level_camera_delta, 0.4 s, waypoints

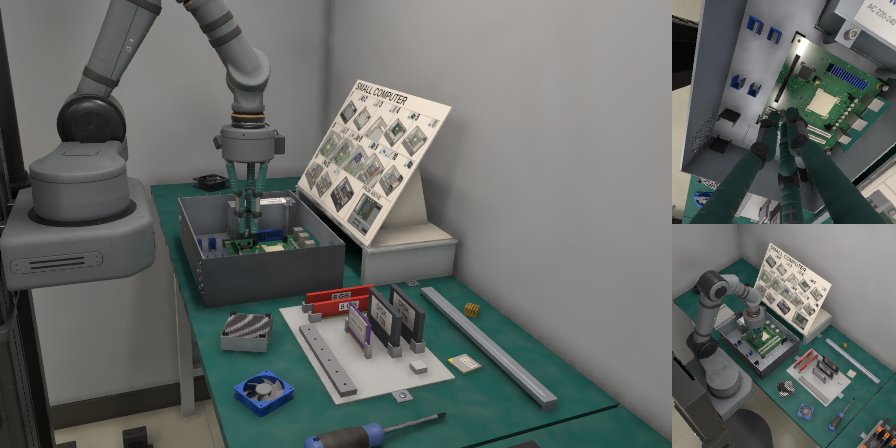R -155 404 1043, 1 100 -6, 0 6 100, 12. Base. Camera 491, 2 35 94, 100 -5 0

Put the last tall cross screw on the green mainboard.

R453531573507461505498 B500499500
